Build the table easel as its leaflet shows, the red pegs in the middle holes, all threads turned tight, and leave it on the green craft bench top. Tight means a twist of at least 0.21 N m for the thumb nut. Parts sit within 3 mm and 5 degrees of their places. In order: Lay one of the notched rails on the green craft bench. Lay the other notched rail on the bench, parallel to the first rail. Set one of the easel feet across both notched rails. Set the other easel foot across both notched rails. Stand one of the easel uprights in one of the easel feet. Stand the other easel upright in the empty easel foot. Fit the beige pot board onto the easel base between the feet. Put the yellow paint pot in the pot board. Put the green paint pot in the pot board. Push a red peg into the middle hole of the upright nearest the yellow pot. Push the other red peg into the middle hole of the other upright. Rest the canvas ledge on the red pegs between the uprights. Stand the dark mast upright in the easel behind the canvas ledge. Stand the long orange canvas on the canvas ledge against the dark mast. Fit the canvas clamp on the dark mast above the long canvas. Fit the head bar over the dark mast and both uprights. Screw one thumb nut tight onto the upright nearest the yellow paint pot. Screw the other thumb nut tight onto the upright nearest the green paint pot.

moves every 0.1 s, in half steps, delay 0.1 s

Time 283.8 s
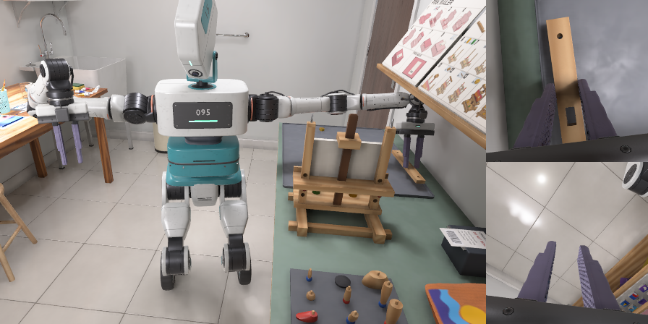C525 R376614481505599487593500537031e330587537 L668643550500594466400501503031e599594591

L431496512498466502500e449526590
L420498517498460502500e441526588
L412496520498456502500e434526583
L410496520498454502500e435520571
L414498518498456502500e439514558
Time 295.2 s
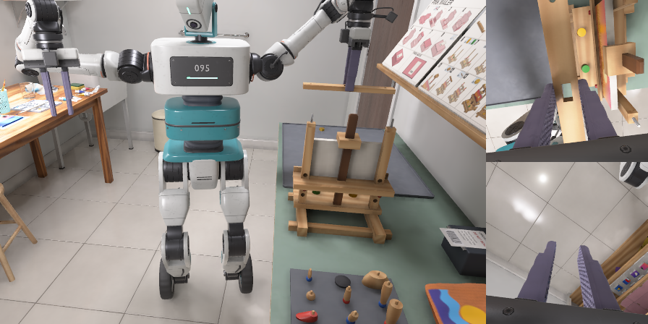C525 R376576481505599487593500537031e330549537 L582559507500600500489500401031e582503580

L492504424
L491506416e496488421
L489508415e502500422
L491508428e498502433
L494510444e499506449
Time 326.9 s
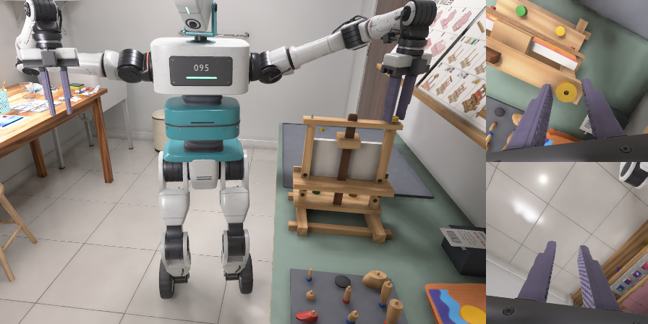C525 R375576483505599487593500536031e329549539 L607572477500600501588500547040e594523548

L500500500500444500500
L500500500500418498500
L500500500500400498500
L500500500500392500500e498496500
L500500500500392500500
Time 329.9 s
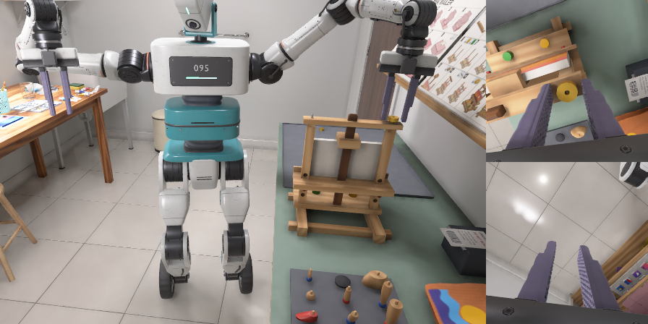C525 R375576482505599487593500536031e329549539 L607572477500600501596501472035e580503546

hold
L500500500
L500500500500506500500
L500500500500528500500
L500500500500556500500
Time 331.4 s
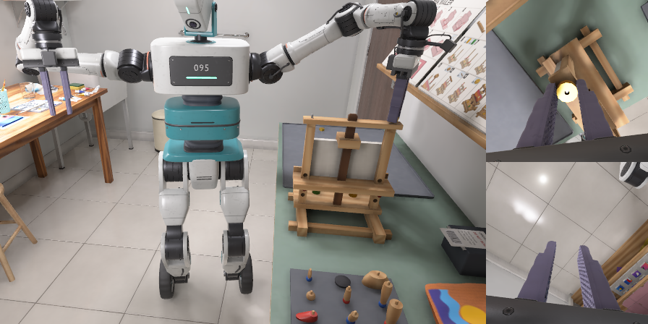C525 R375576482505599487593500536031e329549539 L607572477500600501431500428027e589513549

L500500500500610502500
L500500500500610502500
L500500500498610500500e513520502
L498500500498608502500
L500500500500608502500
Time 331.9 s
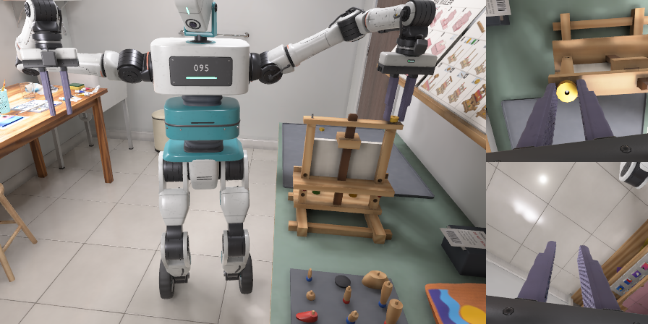C525 R375576483505599487593500536031e329549539 L607572477500600500401500513027e591516549

L500500500500610502500
L498500502500610502500
L498500502500610502500
L500500500500610502500
L500500500502608502500e505514495
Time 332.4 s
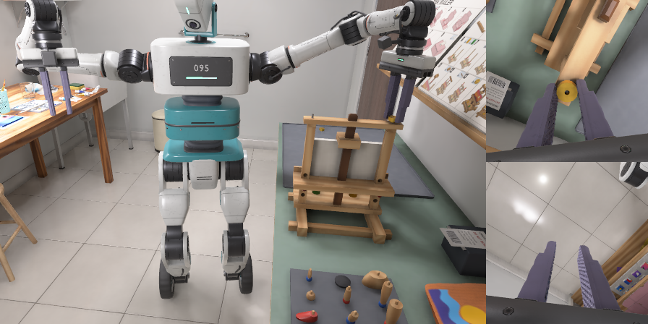C525 R375576483505599487593500536031e329549539 L607572477500600500462500592027e592519549

L500500500502608500500
L500500502500610500500
L500500502500610500500
L500500500500606500500
L500500500502590500500
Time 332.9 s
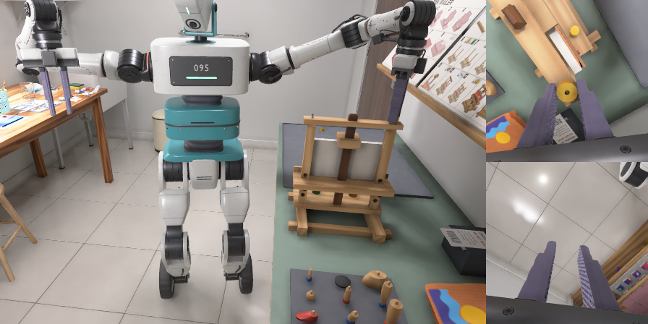C525 R375576483505599487593500536031e329549539 L607572477500600500560500580027e594522549

L500500500502570500500
L500500500500540500500
hold
hold
hold
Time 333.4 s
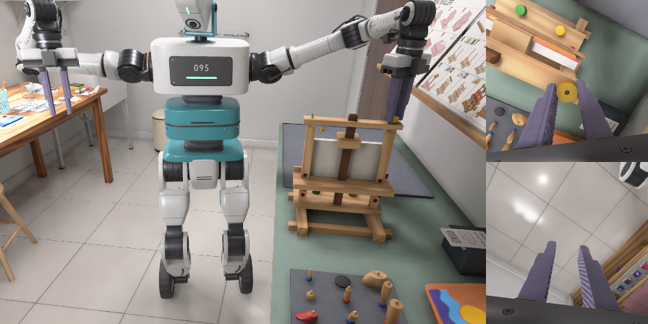C525 R375576483505599487593500536031e329549539 L607572477500600500588500547027e594523549

L500500500500500500513
hold
hold
hold
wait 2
L500500500500484500500e502506498
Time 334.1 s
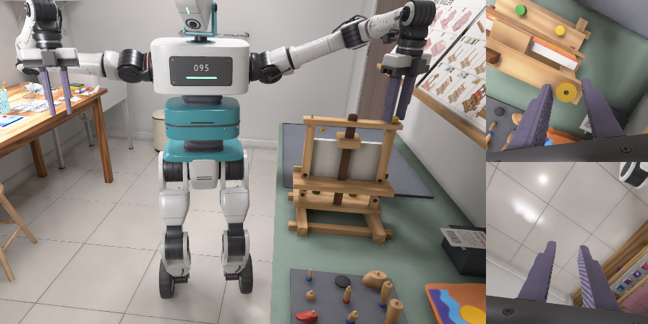C525 R375576483505599487593500536031e329549539 L607572477500600500588500547040e594523549

L500500500500458500500
L500502500500432500500
L500500500500408500500
L500498500500394500500
L500500500502392500500
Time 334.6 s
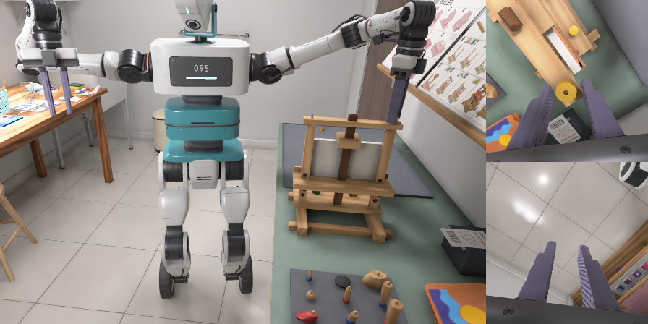C525 R375576483505599487593500536031e329549539 L607572477500600500546500589040e594522549

L500500500502392500500e498496498
L500500500500390500500
L500502500500390500500
L500500500500390498500
L500498500500390498500
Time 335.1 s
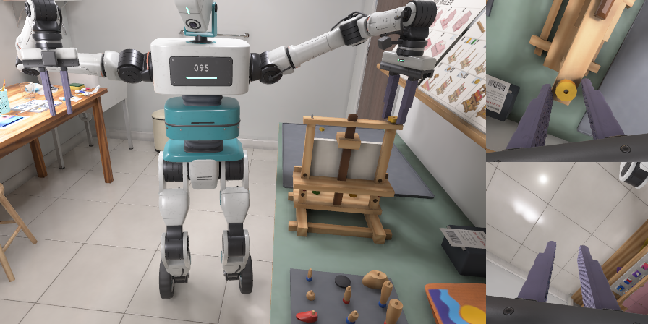C525 R375576482505599487593500536031e329549539 L607572477500600501438499578040e592519549

L500500500500392500500
L500500500500392500500e496494501
L500500500500390500500
L500500500500390498500
L500498500500392498500
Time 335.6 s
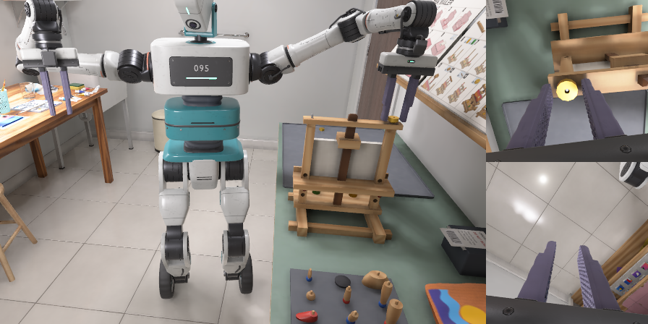C525 R375576483505599487593500536031e329549539 L607572477499600501400499496040e591517549

L500500500500392500500
L500500500500390500500e493490497
L500500500500390500500
L500500500500392500500
L500500500502392500500
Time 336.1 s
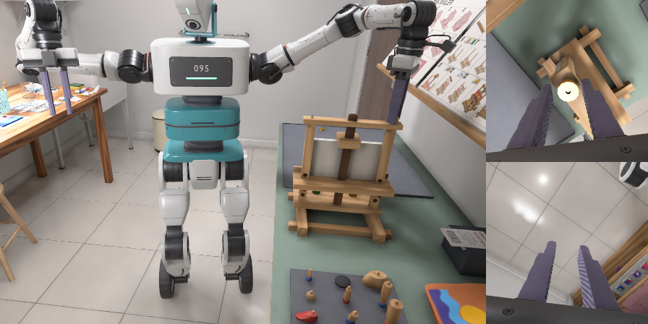C525 R375576483505599487593500536031e329549539 L607572477499600500453500412040e589513549

L500500500502390500500
L500500500500390498500
L500498500500392498500e487484498
L500498500500392500500
L500502500500390500500
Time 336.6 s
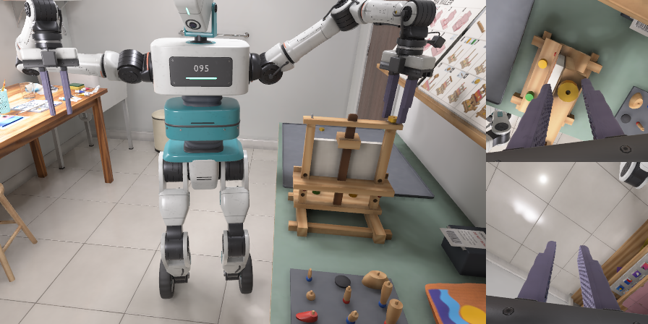C525 R375576483505599487593500536031e329549539 L607572477500600500553500415040e585508549

L500500500502400500500
L500500500502420500500
L500500500500446500460
L500500500500476500500
hold
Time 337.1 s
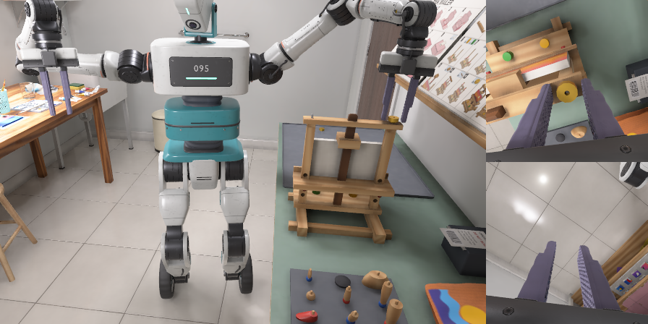C525 R375576482505599487593500536031e329549539 L607572477500600501596501473040e580503547

hold
hold
hold
L500500500500516500500
L500500500500542500500
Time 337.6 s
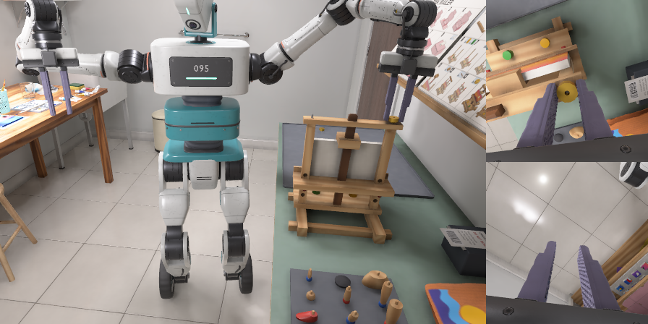C525 R375576483505599487593500536031e329549539 L607572477500600501596501472027e580503547

L500500500500570500500
L500500500498592500500e525522512
L500500500498604502500
L500500500500608502500
L498500500500610500500
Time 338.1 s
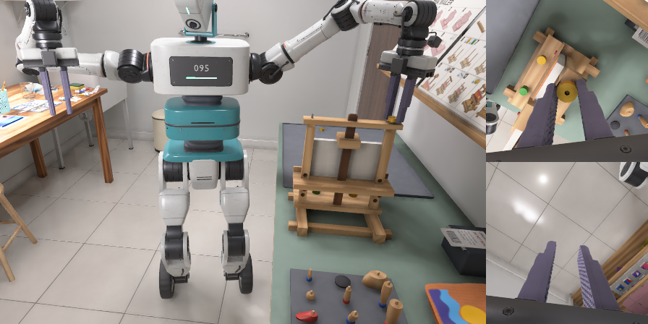C525 R375576483505599487593500536031e329549539 L607572477500600501538501408027e585508548

L498500500500610500500
L500500502500608502500
L500500502500608502500
L500500500500610500500
L498500500500610500500
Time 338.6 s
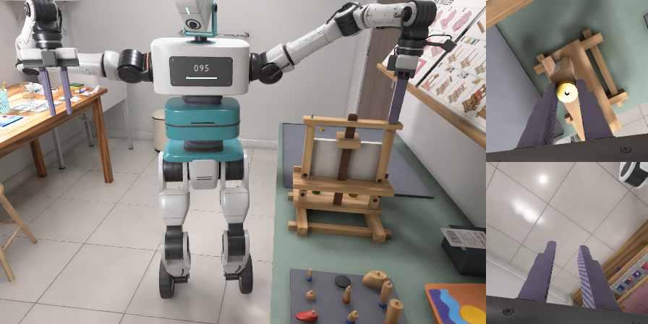C525 R375576482505599487593500536031e329549539 L607572477500600500448500415027e588512549

L498500500500610500500e512520500
L500500500500610502500
L500500500500608502500
L500500500500608502500
L500500500500610500500
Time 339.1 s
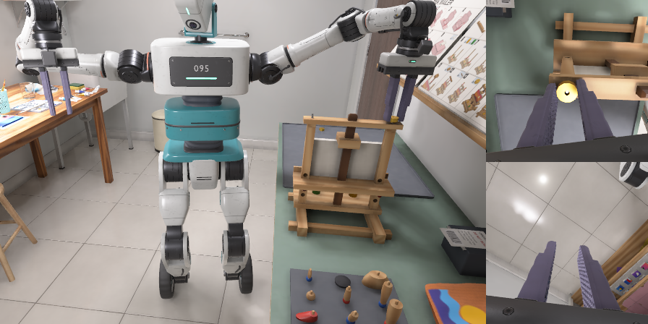C525 R375576483505599487593500536031e329549539 L607572477500600501400500502027e591516549

L500500500498610502500
L500500500498610502500
L500500500500608502500e509518496
L498500500500608500500
L500500500500610502500
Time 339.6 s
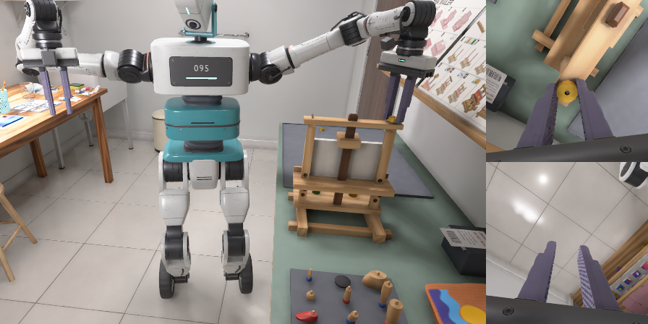C525 R375576482505599487593500536031e329549539 L607572477500600500452500588027e593520549

L500500502500610502500
L500500502500610500500
L498500500500610500500
L500500500502608500500
L500500500500598500500
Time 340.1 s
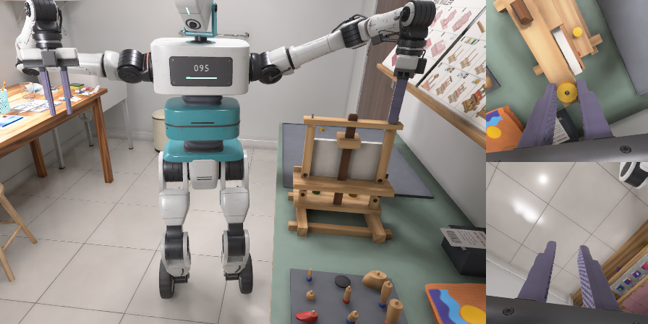C525 R375576483505599487593500536031e329549539 L607572477500600500552500585027e594522549

L500500500500582500500e504510497
L500500500500556500500
L500500500500524500500
hold
hold
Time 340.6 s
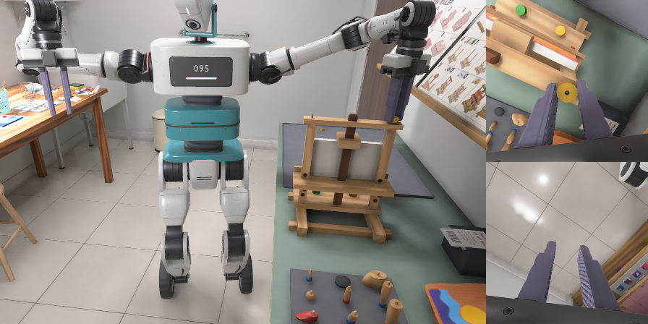C525 R375576483505599487593500536031e329549539 L607572477500600500588500547026e594524548

L500500500500500500514
hold
hold
hold
L500500500500496500500
L500500500500472500500
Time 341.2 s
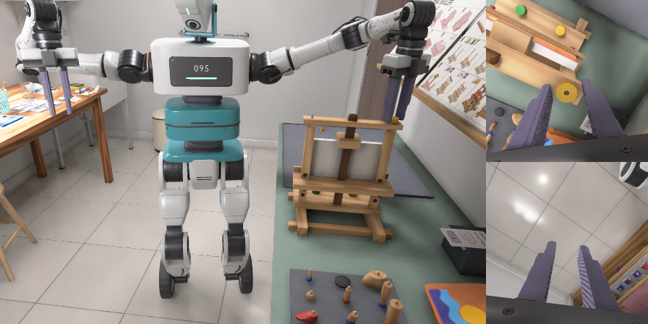C525 R375576483505599487593500536031e329549539 L607572477500600500588500547040e594524548

L500500500500444500500
L500500500500418500500
L500500500500400500500
L500500500500392500500e500496498
L500500500500390500500
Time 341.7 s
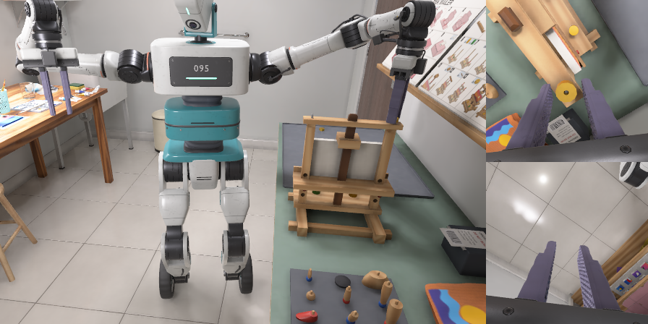C525 R375576483505599487593500536031e329549539 L607572477500600500546500589040e593522549

L500502500500390500500
L500500500502392500500
L500498500500392500500
L500500500500390498500e498494502
L500500500500390500500
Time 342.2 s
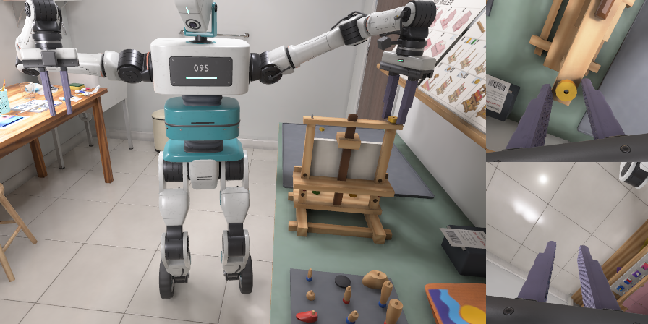C525 R375576482505599487593500536031e329549539 L607572477500600501438499578040e592519549

L500500500500392500500
L500500500500392500500
L500500500500390500500
L502500500500390498500e494490499
L500498500502392498500
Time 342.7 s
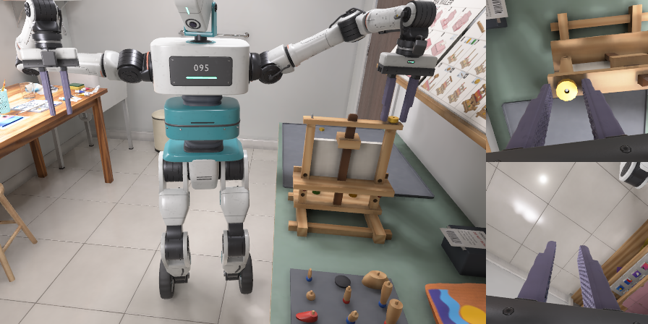C525 R375576483505599487593500536031e329549539 L607572477499600501400499496040e591516549

L498500500500392500500
L500500500500390500500
L500500500500390500500
L500500500500392498500e492488500
L500500500500392498500
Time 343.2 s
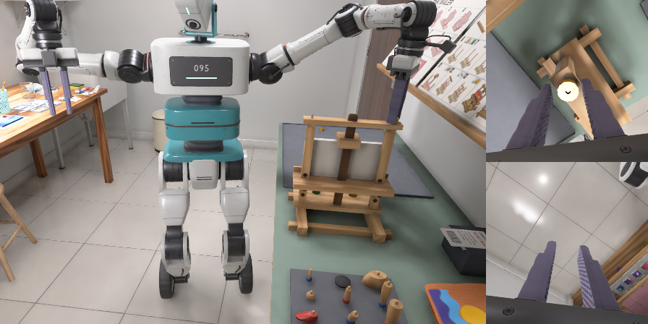C525 R375576483505599487593500536031e329549539 L607572477499600501453500412040e588512549

L500500500500390500500
L500500500500390500500
L500500500502392500500
L500500500502392500500e487484494
L500500500500394500500
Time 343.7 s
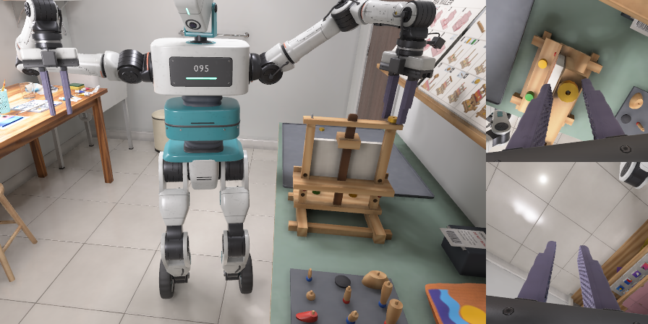C525 R375576483505599487593500536031e329549539 L607572477500600501553501415040e584508548

L500500500500410500500
L500498500500430500460
L500500500500460500500
L500500500
hold
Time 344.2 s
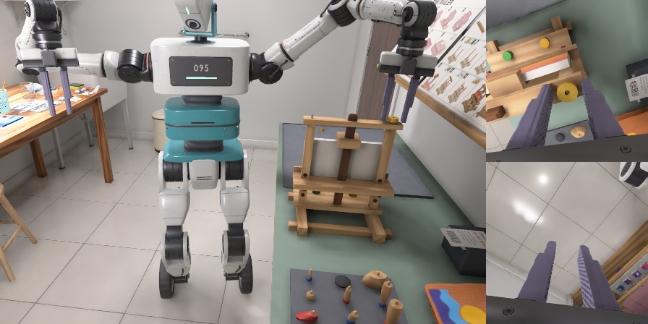C525 R375576482505599487593500536031e329549539 L607572477499600501596501473039e581504547

hold
hold
L500500500500504500500
L500500500500528500500
L500500500500556500500
